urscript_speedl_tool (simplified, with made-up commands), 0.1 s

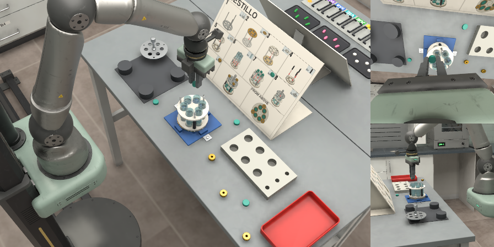R 30 998 885, 1 100 0, 72 0 -69, 18. Base. Camera 2004, 0 81 59, 100 0 0

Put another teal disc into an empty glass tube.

speedl(in_tool([-0.084, -0.014, 0.122, 0.00, 0.00, 0.00]), a=5)
rq_move(222)
set_base([0.000, 0.000, 0.00])
